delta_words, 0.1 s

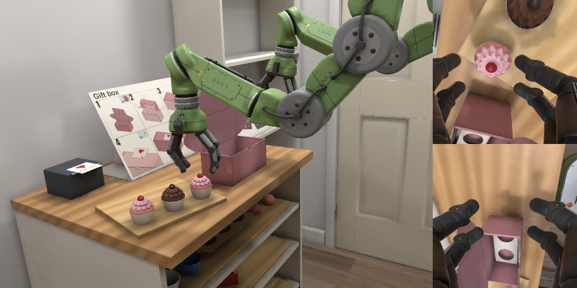R 181 228 1253, -18 98 11, 80 21 -56, 55, tips 18 -36 147, 18 35 147, -18 35 147, -18 -35 147. L -81 317 923, 0 100 0, -97 0 24, 59, tips 18 18 147, 18 -57 147, -18 -57 147, -18 19 147. Base. Camera 414, -2 28 96, 100 6 0

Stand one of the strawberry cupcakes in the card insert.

R right 0 tipaway 0 open 1t500500500i500500500m500500500r500500500 L left 1 down 5 away 1 tipaway 0 open 1t500500500i500499500m500500500r500499500 B500500500
